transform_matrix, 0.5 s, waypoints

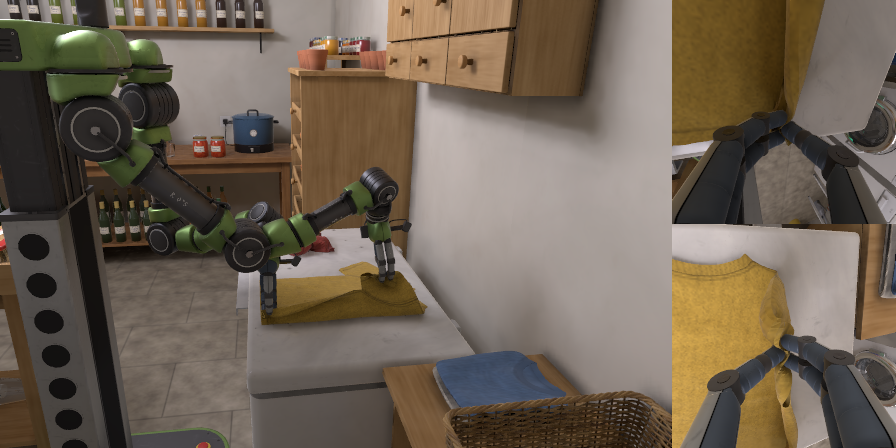R 683 -95 962, 12 -30 -95, 0 -95 30, 0, tips 0 -7 146, 12 5 147, -12 5 148. L 387 -107 894, 0 -34 -94, 0 -94 34, 0, tips 0 6 145, 12 -5 147, -12 -5 147. Base. Camera 389 -1193 1484, 14 94 -32, 99 -15 1
right matrix: 0.993 0.002 0.118 0.683 0.037 -0.954 -0.298 -0.095 0.112 0.300 -0.947 0.962; gripper: 0.000; thumb: 0.000 -0.007 0.146; index: 0.012 0.005 0.147; middle: -0.012 0.005 0.148
left matrix: 1.000 -0.001 0.001 0.387 -0.001 -0.940 -0.341 -0.107 0.001 0.341 -0.940 0.894; gripper: 0.000; thumb: 0.000 0.006 0.145; index: 0.012 -0.005 0.147; middle: -0.012 -0.005 0.147
base: 0.000 0.000 0.000

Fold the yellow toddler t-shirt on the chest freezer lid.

right matrix: 0.990 -0.001 0.138 0.683 0.047 -0.938 -0.343 -0.072 0.130 0.346 -0.929 0.953; thumb: 0.000 0.021 0.128; index: 0.012 -0.017 0.134; middle: -0.012 -0.021 0.133
left matrix: 1.000 -0.002 0.002 0.386 -0.001 -0.920 -0.392 -0.102 0.003 0.392 -0.920 0.892; thumb: 0.000 -0.023 0.127; index: 0.012 0.018 0.134; middle: -0.012 0.017 0.134
